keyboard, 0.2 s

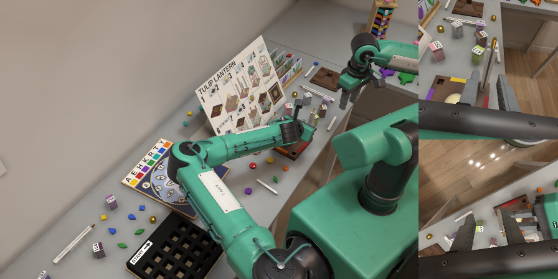R 446 912 1020, 0 100 0, -80 0 -60, 41. L 343 1053 1061, 53 50 68, 78 1 -62, 27. Base. Camera 1176, -1 73 68, 100 1 0

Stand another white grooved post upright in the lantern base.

L> a1 r1
